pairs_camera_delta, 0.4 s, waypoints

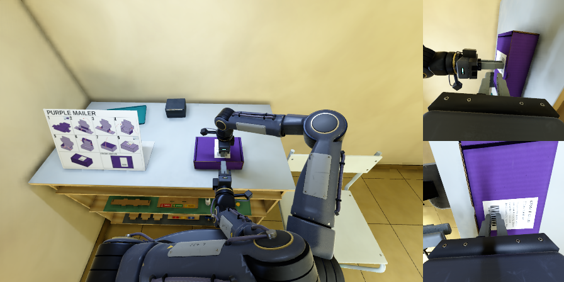R 54 58 803, 0 63 78, 1 -78 63, 11. L 51 106 717, 2 -65 76, 0 76 65, 14. Base. Head 0 50. Camera 742, 0 -64 -77

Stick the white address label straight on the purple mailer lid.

R: position x=+2 y=-8 z=-11 rotation rx=-0.3 ry=+0.1 rz=+0.0 grip=-1 | L: position x=-8 y=-3 z=-6 rotation rx=-2.6 ry=+0.0 rz=+0.1 grip=+26 | head pan=+0.1 tilt=+0.0
